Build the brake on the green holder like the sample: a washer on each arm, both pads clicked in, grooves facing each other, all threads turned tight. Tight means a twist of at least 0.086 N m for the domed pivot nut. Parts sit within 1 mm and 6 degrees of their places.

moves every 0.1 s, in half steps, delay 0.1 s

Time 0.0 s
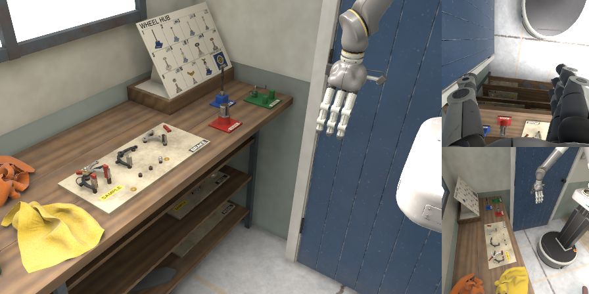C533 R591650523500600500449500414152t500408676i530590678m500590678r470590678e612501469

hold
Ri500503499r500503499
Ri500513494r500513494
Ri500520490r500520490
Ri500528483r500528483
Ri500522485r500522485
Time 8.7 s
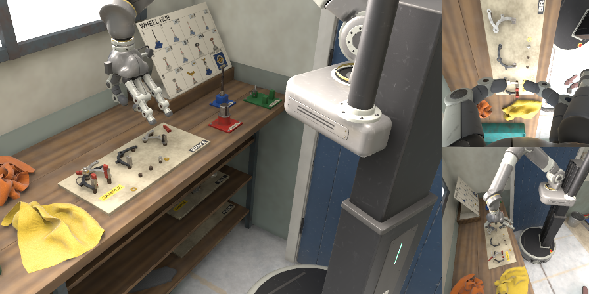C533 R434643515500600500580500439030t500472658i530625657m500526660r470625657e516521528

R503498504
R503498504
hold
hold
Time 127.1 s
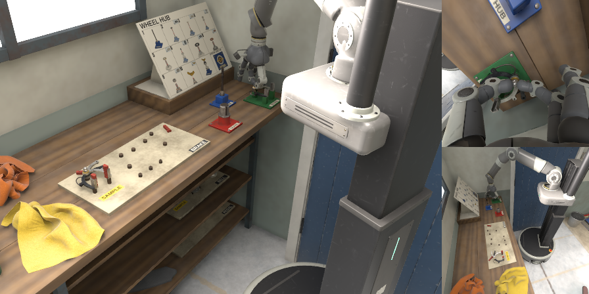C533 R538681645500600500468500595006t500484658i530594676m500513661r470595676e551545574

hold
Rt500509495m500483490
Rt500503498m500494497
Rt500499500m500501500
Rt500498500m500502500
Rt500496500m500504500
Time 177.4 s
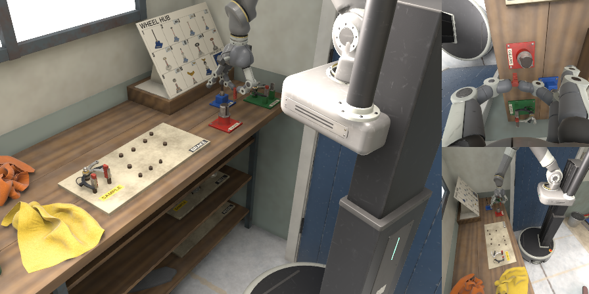C533 R518661590499600501426498567009t500482657i530603673m500514659r470595676e549508547

R584502587502492500500
R579504591500490500500
R574506596502490502500
R568506597502492502500
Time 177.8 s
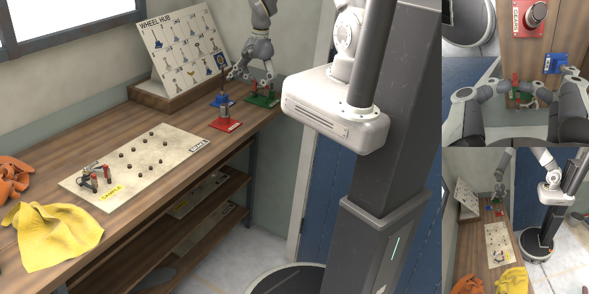C533 R539662613498600502421497561009t500482657i530603673m500514659r470595676e566513560

R559508592502494500500
R549510586502496500500
R539512574
R532514559
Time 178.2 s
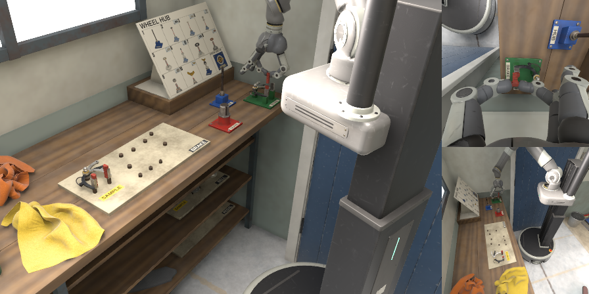C533 R551664633497600502418497558009t500482657i530603673m500514659r470595676e574523568

R522518539
R510518520
R504510507
hold
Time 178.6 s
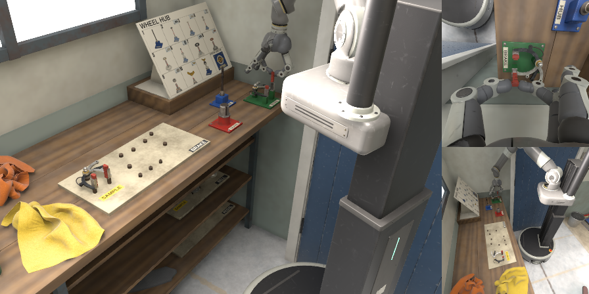C533 R555667640497600502418497558009t500482657i530603673m500514659r470595676e575528572

R500498500500498500500
hold
R500500500
hold
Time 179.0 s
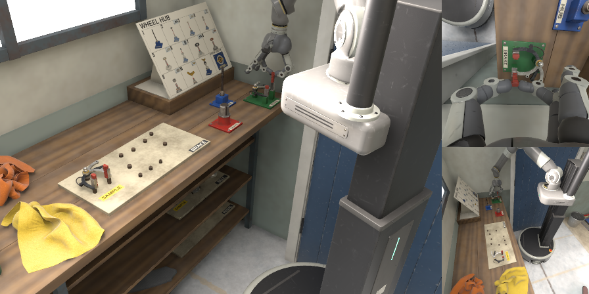C533 R555667640497600502418497557009t500482657i530603673m500515659r470595676e575528572

R500502500502500500500
R500506500
R500508500
R500508500
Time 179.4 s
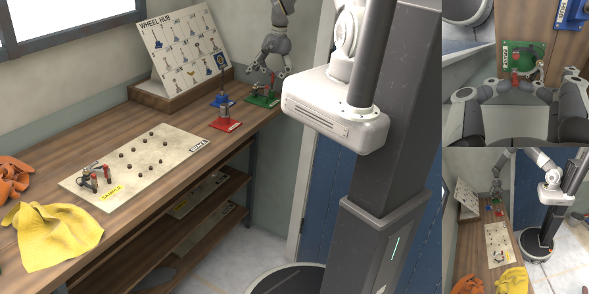C533 R555669640498600503418496557009t500482657i530603673m500515659r470595676e575528572

R500506500
R500506500
hold
hold
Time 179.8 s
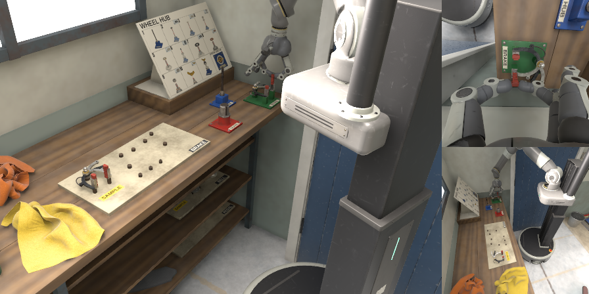C533 R555670641498600503418496557009t500482657i530603673m500515659r470595676e575529573

hold
hold
hold
R500504500
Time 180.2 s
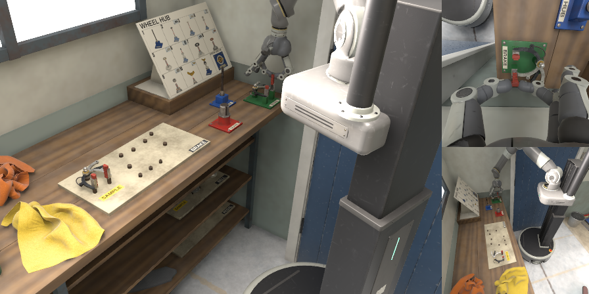C533 R555670641498600503418496557009t500482657i530603673m500515659r470595676e575529573

R500510500
R500514500498500500500
R500516500
R500516500
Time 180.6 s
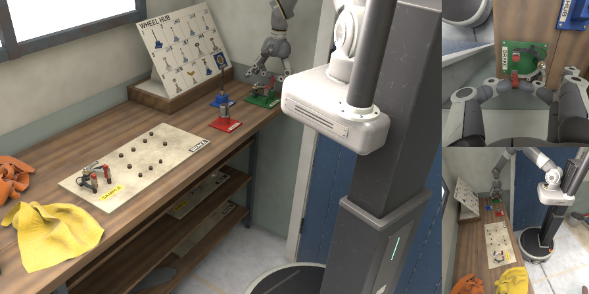C533 R555672641497600502418497557009t500482657i530603673m500515659r470595676e575531573

R500516500
R500514500
R500510502
hold
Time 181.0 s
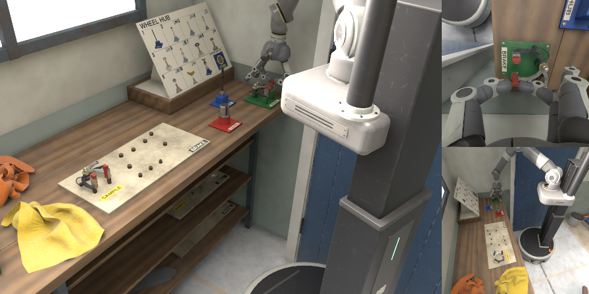C533 R555676641497600502418497557009t500482657i530603673m500515659r470595676e575534575

hold
hold
Rt500503499i500502499m500494498
Rt500500499i500501500m500499500
Rt500498500m500501500
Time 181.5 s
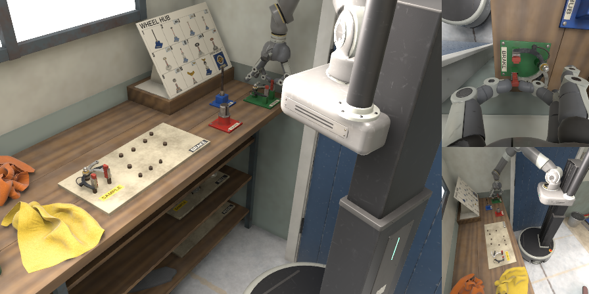C533 R555676641497600502418497557010t500482657i530603673m500515660r470595676e575534575

Rt500497500m500502499
Rt500497500i500499501m500503499
Ri500500501r500502499
Ri500505497m500503500r500507497
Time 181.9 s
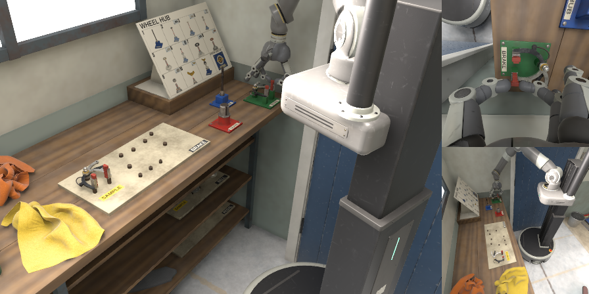C533 R555676641497600502418497557015t500479657i530604673m500517659r470595676e575534575

Ri500510494r500517491
Ri500517488m500502501r500517490
Ri500512491r500519487
R500494500i500507494
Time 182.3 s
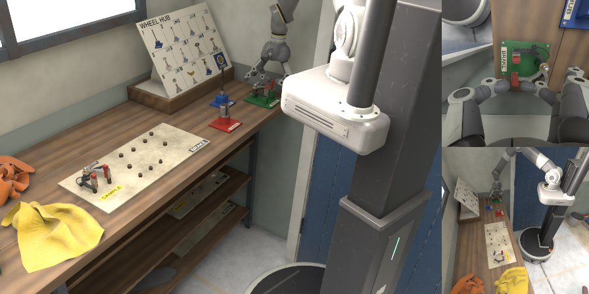C533 R555676641497600502418497557019t500478657i530613667m500520660r470611668e575534575

R500482500i500506494r500510492
R494476503498502498500i500508493
R483476507497502496500t500500501r500503497
R478488511497500496500
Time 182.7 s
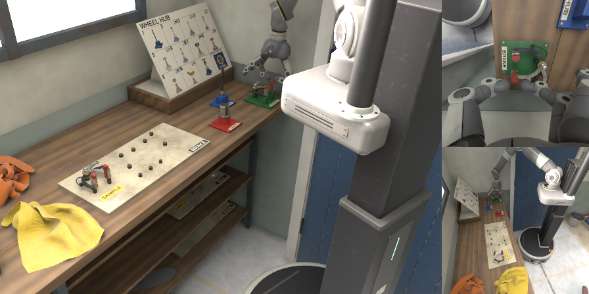C533 R555672641498600502418497558019t500478657i530620660m500520660r470623659e574532574

R482502510497500496500
R491512506r500504497
R496514503
R498516500r500503497
